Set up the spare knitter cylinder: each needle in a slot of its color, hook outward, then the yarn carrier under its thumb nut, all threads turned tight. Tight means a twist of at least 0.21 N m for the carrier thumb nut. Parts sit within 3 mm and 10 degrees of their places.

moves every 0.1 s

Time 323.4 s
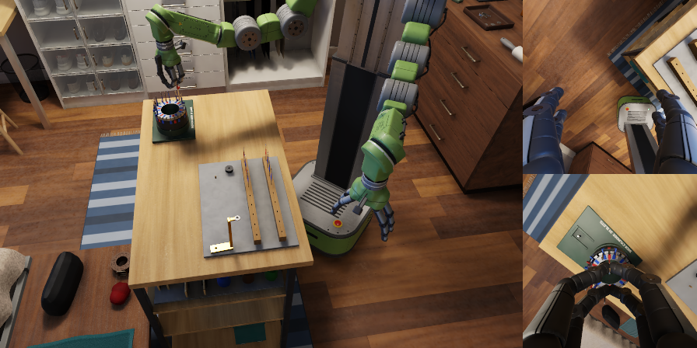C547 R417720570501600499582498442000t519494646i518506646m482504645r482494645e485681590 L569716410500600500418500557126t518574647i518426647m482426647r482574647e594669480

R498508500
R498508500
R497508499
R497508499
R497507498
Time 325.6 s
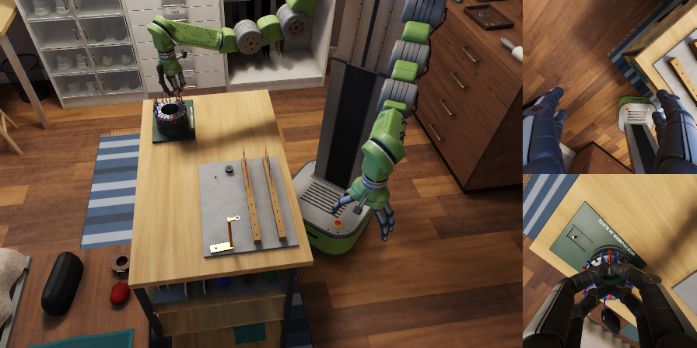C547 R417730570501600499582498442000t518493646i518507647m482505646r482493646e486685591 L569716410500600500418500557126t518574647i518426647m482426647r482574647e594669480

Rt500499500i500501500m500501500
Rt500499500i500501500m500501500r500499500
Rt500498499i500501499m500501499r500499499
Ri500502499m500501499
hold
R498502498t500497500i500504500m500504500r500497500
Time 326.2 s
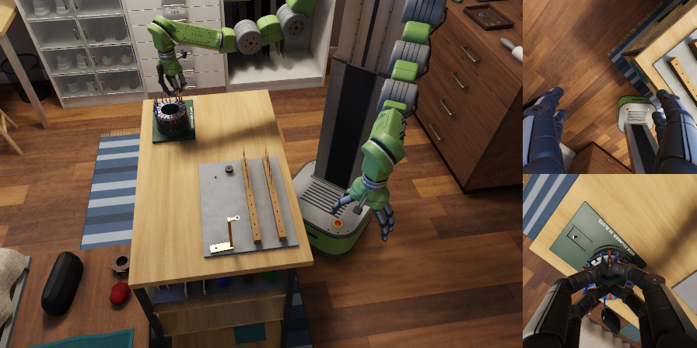C547 R417730570501600499582498442003t518490646i518509646m482507645r482491645e486685591 L569716410500600500418500557126t518574647i518426647m482426647r482574647e594669480

R501497494t500496501i500505501m500507501r500495501
R506493488t500496501
R519493473500497500500r500496501
R531497457500494500500i500502500m500502501
R539501446501490500500t500499500
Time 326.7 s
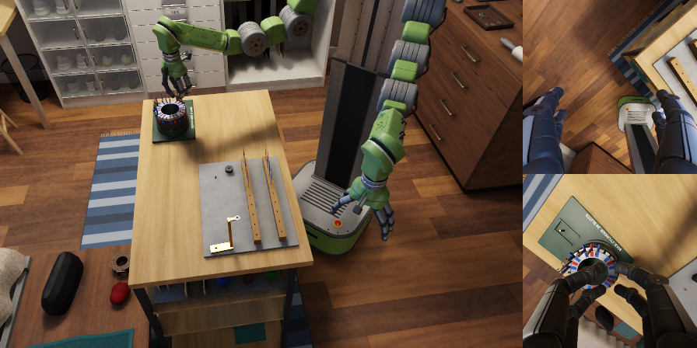C547 R425726559501600498584499446013t518486646i518514647m482514646r482486646e492685587 L569716410500600500418500557126t518574647i518426647m482426647r482574647e594669480

R543505442501486500500
R544508441500484499500
R544509441500484499500
R544510442500483499500
R545510442499483500500
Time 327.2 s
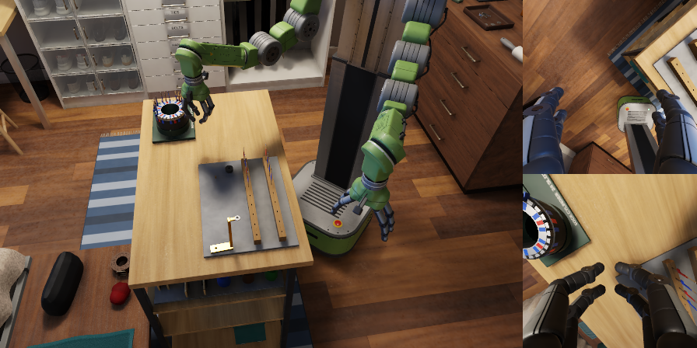C547 R448729528501600500596499471014t518485646i518515646m482515647r482485646e503688575 L569716409500600500418500557126t518574647i518426647m482426647r482574647e594669480

R544510442499483500500
R544510442499483500500
R545510443500484499500
R545509443500484499500
R544509442499484500500
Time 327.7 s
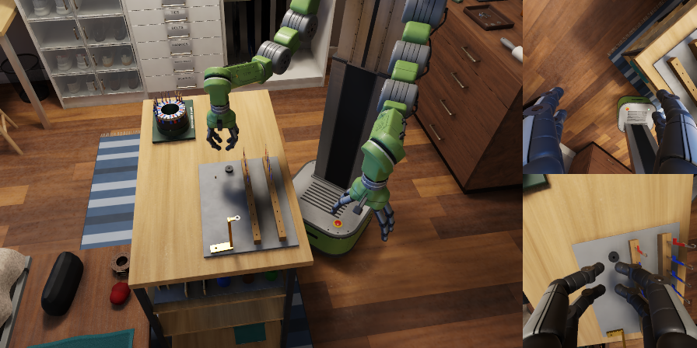C547 R472733497501600501600499501014t518485646i518515646m482515647r482485646e510688560 L569716409500600500418500557126t518574647i518426647m482426647r482574647e594670480

R543509444499486500500
R539509449499491500500
R532507457499496500500
R521505470
R511504481
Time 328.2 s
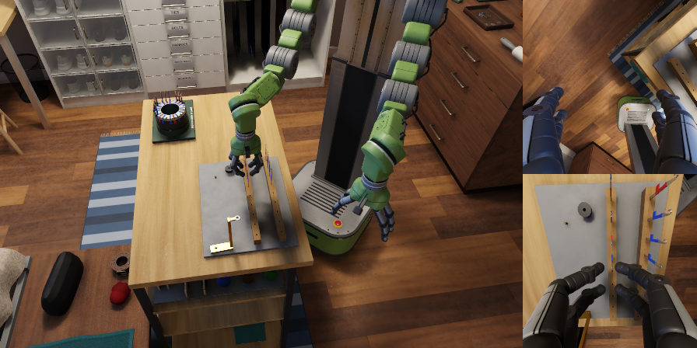C547 R491736473500600501599500515014t518485646i518515646m482515647r482485646e516682544 L569716409500600500418500557126t518574647i518426647m482426647r482574647e594670480

R503503491
hold
hold
R498501499499499500500
hold
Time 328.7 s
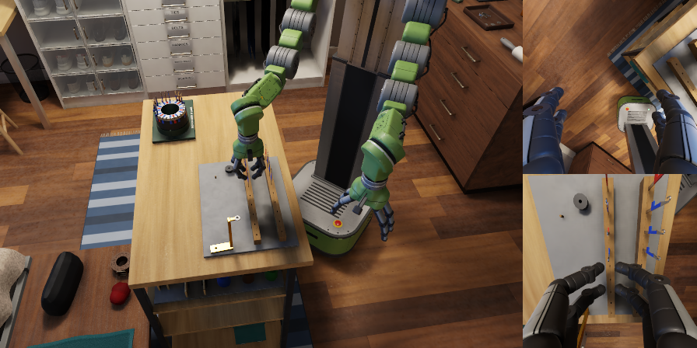C547 R492737471500600500599500516014t518485646i518515646m482515647r482485646e516681543 L569716410500600500418500557126t518574647i518426647m482426647r482574647e594670480

hold
R498513501
R497523502
R497524503
R498517501500500499500t500502500i500498500m500497500r500502500
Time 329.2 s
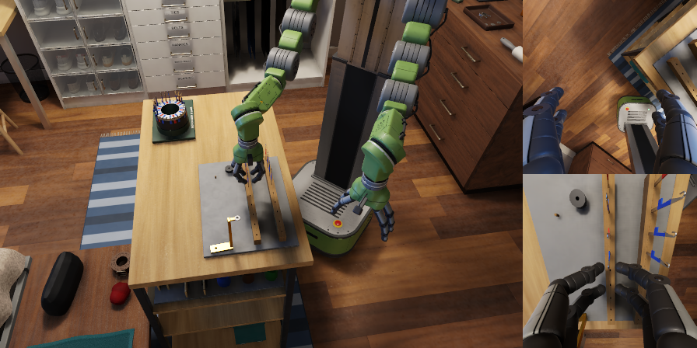C547 R492743471500600500599500516014t518485646i518515646m482515647r482485646e517683544 L569716409500600500418500557126t518574647i518426647m482426647r482574647e594670480

R499510500t500505500i500495500m500495500r500504500
Rm500495500
Rt500505500i500495500m500494500r500504500
R498502500t500505500i500495500m500494500r500504500
R498502500t500505500i500495500m500495500r500504500
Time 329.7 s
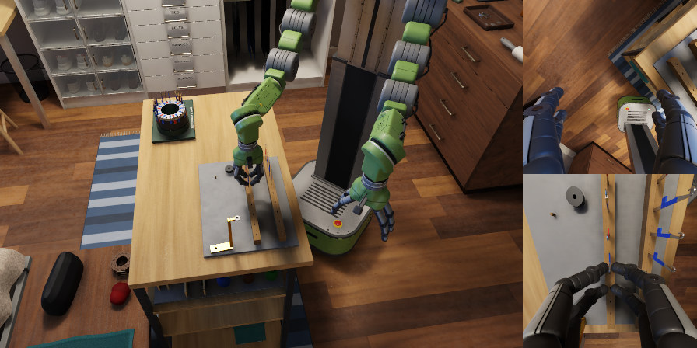C547 R492745472500600500599500516001t518492647i518509647m482507647r482490646e516684544 L569716409500600500418500557126t518574647i518426647m482426647r482574647e594670480

Rt500504500i500495500r500504500
R498501499t500499500i500500499r500504501
R498499499t500506497i500490496m500490496r500508497
R499495499t500517491i500476486m500476486r500522487
R499489500t500526484i500465476m500464474r500533476
